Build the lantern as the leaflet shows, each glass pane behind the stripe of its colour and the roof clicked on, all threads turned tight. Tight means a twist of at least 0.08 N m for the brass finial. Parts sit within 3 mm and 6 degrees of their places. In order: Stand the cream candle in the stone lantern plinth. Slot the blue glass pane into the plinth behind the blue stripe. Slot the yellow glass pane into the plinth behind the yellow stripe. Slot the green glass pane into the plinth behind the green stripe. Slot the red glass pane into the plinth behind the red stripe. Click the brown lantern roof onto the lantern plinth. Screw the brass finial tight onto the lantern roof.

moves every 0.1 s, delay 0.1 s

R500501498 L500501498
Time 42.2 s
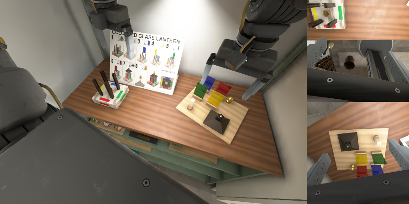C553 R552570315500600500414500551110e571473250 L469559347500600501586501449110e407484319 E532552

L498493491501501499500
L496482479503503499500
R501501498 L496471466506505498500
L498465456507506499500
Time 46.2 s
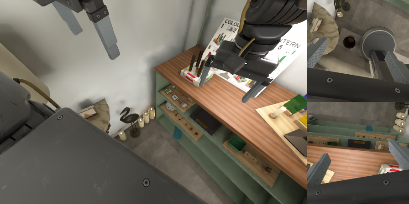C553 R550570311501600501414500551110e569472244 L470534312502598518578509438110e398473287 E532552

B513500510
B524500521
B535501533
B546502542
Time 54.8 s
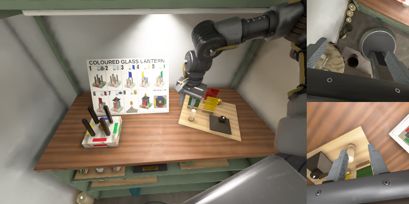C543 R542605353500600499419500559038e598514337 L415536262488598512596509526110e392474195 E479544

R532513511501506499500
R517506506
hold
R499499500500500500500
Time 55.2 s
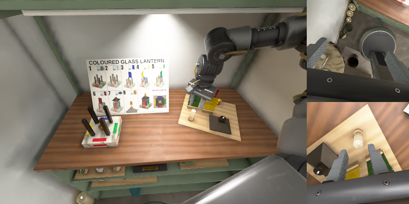C543 R551609356500600500423500563038e604518336 L415536262488598512596509526110e392474195 E479544

hold
R500500500
R500509500
R499524499
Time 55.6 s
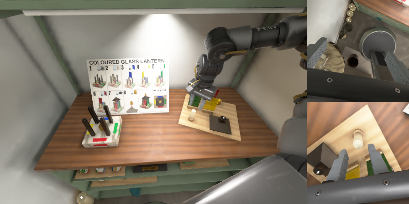C543 R551610356500600500423500564038e604519336 L415536262488598512596509526110e392474195 E479544

R498534499e498524511
R499535500e499526511
R500525500
R500512500
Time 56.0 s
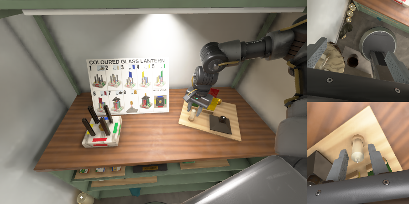C543 R551622356500600500423501564038e603528340 L415536262488598512596509526110e392474195 E479544

hold
hold
hold
R500500500500500500462
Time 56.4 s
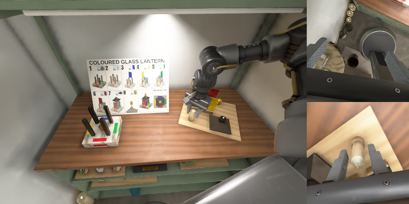C543 R550623356500600500423500564038e603528340 L415537262488598512596509526110e392474195 E479544

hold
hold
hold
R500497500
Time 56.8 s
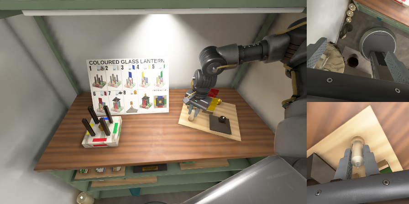C543 R550623356500600500423500564020e603528340 L415536262488598512596509526110e392474195 E479544

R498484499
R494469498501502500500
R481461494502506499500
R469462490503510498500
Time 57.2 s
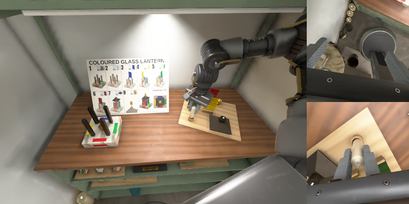C543 R547613355500600501425499566021e602522339 L415536262488598512596509526110e392474195 E479544

R458466488503512498500e462470505
R454470487502514499500e458471504
R452474487502514500500e456474503
R451476487502514501500e455477502
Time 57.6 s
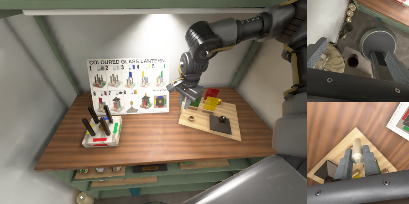C543 R530600350503600505439498579020e586510340 L415536262488598512596509526110e392474195 E479544

R451478488501514501500e454480501
R450479489501515501500e454483499
R448482490501514501500e453486498
R447484490500514502500e452489496
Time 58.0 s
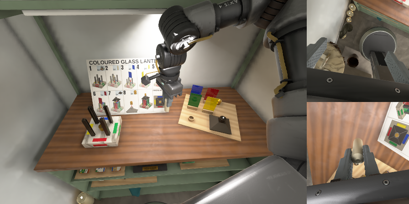C543 R509592345503600506456496590020e566503340 L415536262488598512596509526110e392474195 E479544

R446486491499514502500
R446488492499514502500e451489490
R446489493500514502500e449488486
R445490493500514502500e450492485
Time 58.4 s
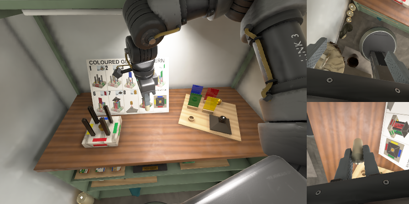C543 R485586340502600505477496597020e545499335 L415536262488598512596509526110e392474195 E479544

R445493493499515502500
R444494493498515502500
R445496494498516501500
R445497494499515501500
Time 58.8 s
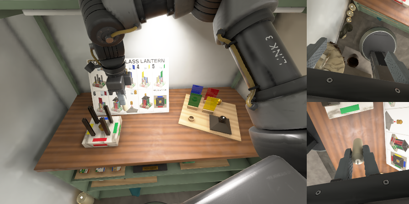C543 R465584338501600502496498600020e525500329 L415536262488598512596509526110e392474195 E479544

R445499494499513501500
R447500494499510502500
R456502495499507501500
R468502496500503501500
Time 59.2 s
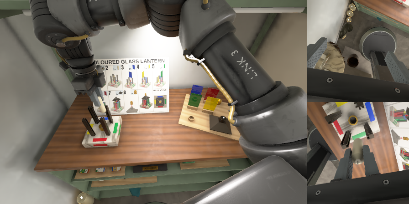C543 R444584335501600500512500599020e505506320 L415536262488598512596509526110e393474195 E479544

R483502498
hold
R501500501
hold
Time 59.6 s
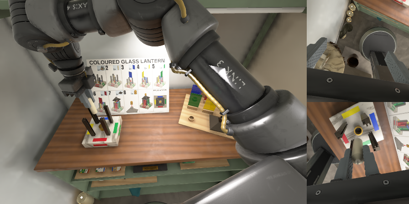C543 R439584334500600500512500599020e501507317 L415536262488598512596509526110e392474195 E479544

hold
R500511500
R500523501500500501500
R501533501
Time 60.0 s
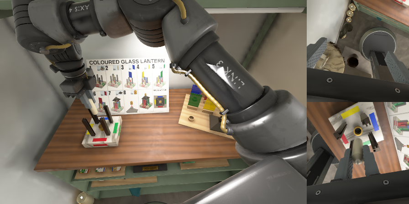C543 R439589335500600500512500599020e501510319 L415536262488598512596509526110e392474196 E479544

R501536501
R501539500
R500538499
R500532499
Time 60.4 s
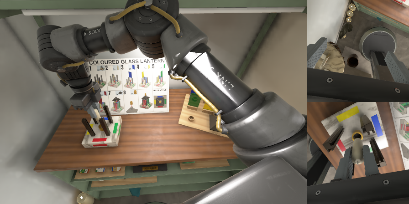C543 R439604334499600500512500599020e500519324 L415536262488598512596509526110e392474195 E479544

R500524500
R500518500
R501515500
R500509500
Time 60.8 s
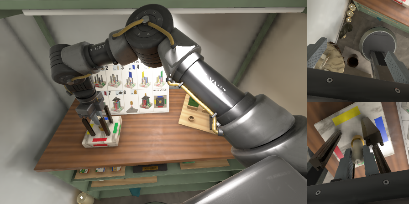C543 R439613334499600500512500599020e500524326 L415536262488598512596509526110e392474195 E479544

hold
hold
R500501500500500500512
hold
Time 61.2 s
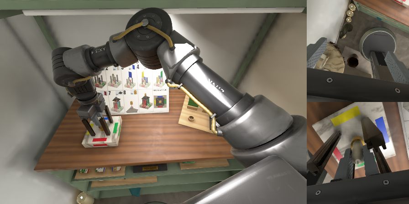C543 R440613334499600500512500599030e500525327 L415536262488598512596509526110e392474195 E479544

hold
hold
R500491500
R500475500
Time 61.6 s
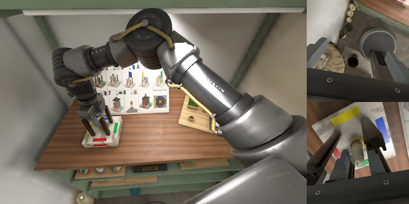C543 R440613334499600500512500599032e500524326 L415536262488598512596509526110e392474195 E479544

R500462500
R501457500
R501462500
R501470500501500500500
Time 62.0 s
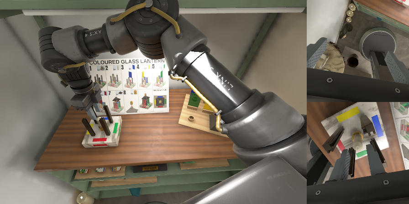C543 R440597335499600500512500599032e501515323 L415536262488598512596509526110e392474195 E479544

R504478501503501500500
R509483503505501500500
R515488506506501500500
R520492507506501500500
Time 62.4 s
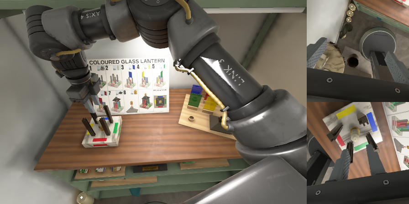C543 R444589336498600507514493599032e505509322 L415536262488598512596509526110e392474195 E479544

R527495510506502500500
R537498514507502500500e534486514
R547498517509503501500
R553498518509503501500
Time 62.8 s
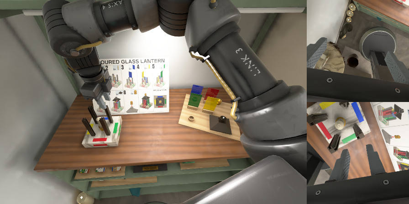C543 R457588341498599517516484597032e518503328 L415536262488599512596509526110e392474195 E479544

R555497519508503501500
R555496519508503501500
R555495519508503501500
R555496518508502501500
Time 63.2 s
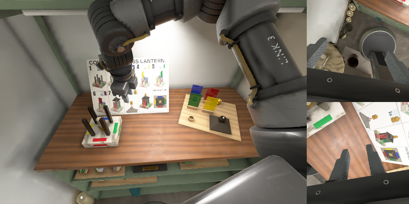C543 R479587349497596528521473594032e539500334 L415536262488598512596509526110e392474195 E479544

R555497519507502501500e551494505
R554498520506501501500
R554499521504501501500
R553499522503501502500
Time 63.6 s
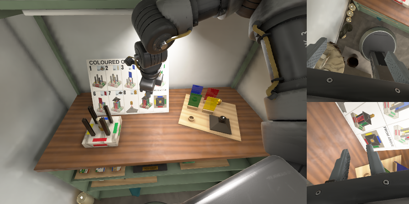C543 R501586358495593537523465591032e560499337 L415536262488598512596509526110e392474195 E479544

R553501524503502503500
R551502525503501504500e559514497
R551506526504501504500e559518495
R550509525506501505500e559524493
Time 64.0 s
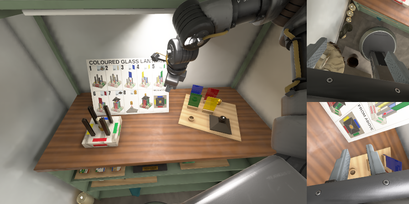C543 R522587368491591541527463589032e585505337 L415536262488598512596509526110e392474195 E479544

R549514524507502505500e560531492
R548518524508502506500e558536489
R547520526506502505500e554539487
R547521527502502504500e546536485
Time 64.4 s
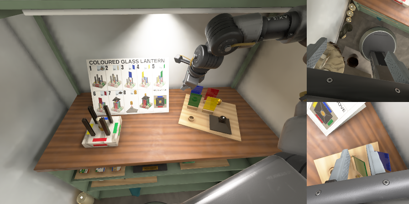C543 R543595380484586549532457584032e609519333 L415536262488598512596509526110e392474195 E479544

R544519530497502502500e535534488
R542518532492502500500e521528494
R537515530489502499500
R528510524489501499500
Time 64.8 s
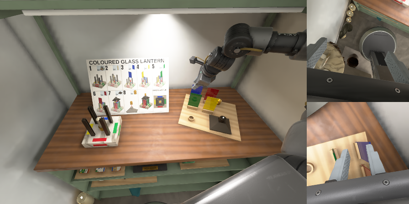C543 R558601392485590541535466587032e619530330 L415536262488598512596509526110e392474195 E479544

R517505516492501499500
R508502507
hold
hold
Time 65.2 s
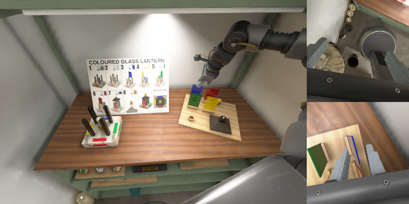C543 R563603396486593535535472589032e617530332 L415536262488598512596509526110e392474195 E479544

hold
R499507500495500498500
R499516500489500496500
R499523500485499494500
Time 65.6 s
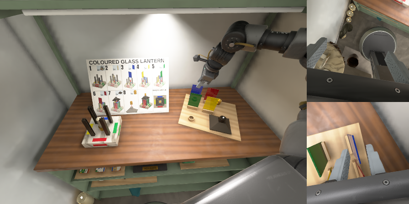C543 R563605396488595528534477591032e613529335 L415536262488598512596509526110e392474196 E479544

R499526500483499493500
R499527499483500493500
R500527499484500493500
R500527499489500495500
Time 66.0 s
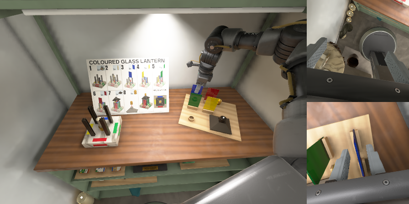C543 R563618396499600503532498595032e598531344 L415536262488598512596509526110e392474195 E479544

R500525500494500498500
R500516500
hold
hold
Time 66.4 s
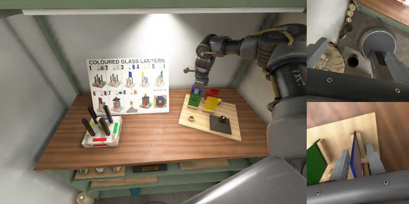C543 R562623396500600499532501595032e593535346 L415536262488598512596509526110e392474195 E479544

hold
hold
hold
R501500500500500500468
hold
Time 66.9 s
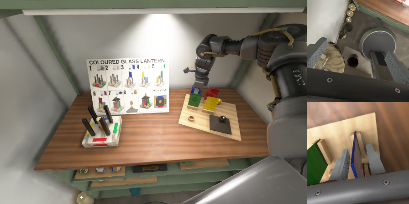C543 R563623396500600500532500595032e593535346 L415536262488598512596509526110e392474195 E479544

hold
L500500500
hold
hold
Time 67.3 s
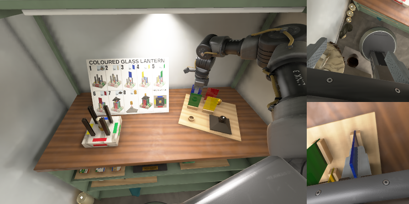C543 R563623396500600500532500595002e593535346 L415536262488598512596509526110e392474195 E479544

R500498500
R500488500
R499478500
R496475499504500500500
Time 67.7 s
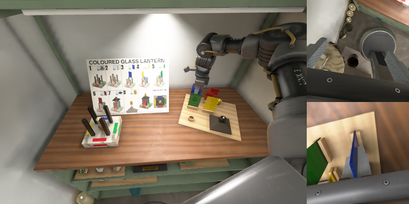C543 R563619396500600500532500595002e594532346 L415536262488598512596509526110e392473195 E479544

R494478497507499500500e511485491
R488482496510498500500
R482485494511497500500
R469487490513496499500
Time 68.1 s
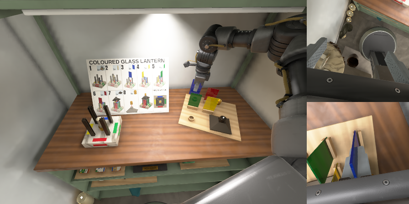C543 R558611394500599512530488595002e598527342 L415536262488598512596509526110e392474195 E479544

R459487485515494499500
R453485478515493500500
R453484471514493500500
R458483466510494501500e483480500
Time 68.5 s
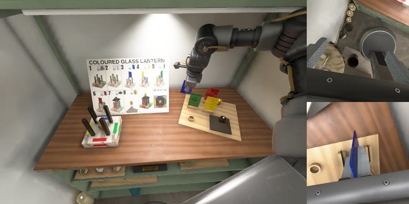C543 R541606386499595533522468592002e596523342 L415536262488598512596509526110e392473195 E479544

R461480463507494501500e479477500
R462477464503495501500e474477500
R460476466499495500500e467470497
R456476471496495499500e458464494
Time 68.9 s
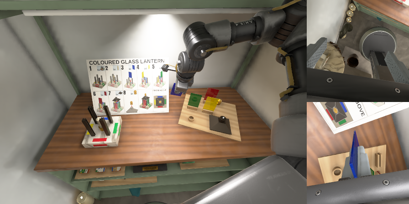C543 R523596369494592538514463592002e585513341 L415536262488598512596509526110e392474195 E479544

R452477475494496499500e454468494
R449481480493496499500e452479497
R447485483493496499500e451486498
R445489485493496499500
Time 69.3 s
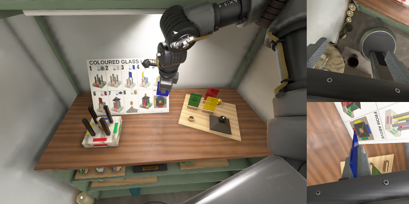C543 R505589362494595530509470595002e566503339 L415536262488598512596509526110e392474196 E479544

R445492485493496499500
R444494485494496500500
R443495486494496500500
R444496486494496501500
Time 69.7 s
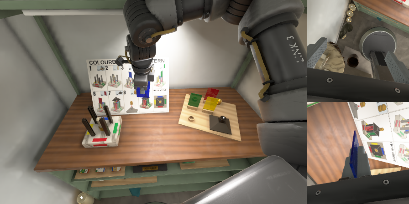C543 R482586355494598521503479598002e545502338 L415536262488598512596509526110e392474195 E479544

R444496486494496501500
R444496485494495501500e451503486
R444496484493495501500e450504483
R445496484492495501500e451507481
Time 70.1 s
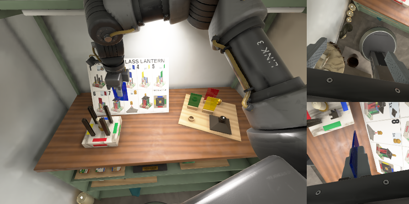C543 R456585348493599509496490599002e525504332 L415537262488598512596509526110e392474195 E479544

R446498485491496501500
R455500490493497501500
R467501495495499501500
R483501499
